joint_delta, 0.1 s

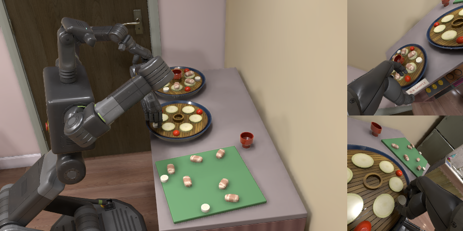R joints 129 4 -113 111 -66 99 -2, 357 -54 57, 0 0 -100, 13 -99 0, 24, tips 15 20 124, 15 74 125, 6 44 74, -10 40 66, -22 40 59. L joints 125 84 -98 132 84 -72 36, 401 296 118, -1 0 -100, -97 26 0, 62, tips 15 -8 124, 24 -85 126, 6 -86 126, -10 -40 66, -22 -39 60. Torso joints 200. Base. Camera 54 -1394 1063, 22 78 -58, 95 -31 -5

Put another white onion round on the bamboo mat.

R523560502543491513473501t500500500i500500500m500500501r500500500l501499501 L500499500501500499502501t500501500i500500500m500500500r500500500l500500500 B500500500
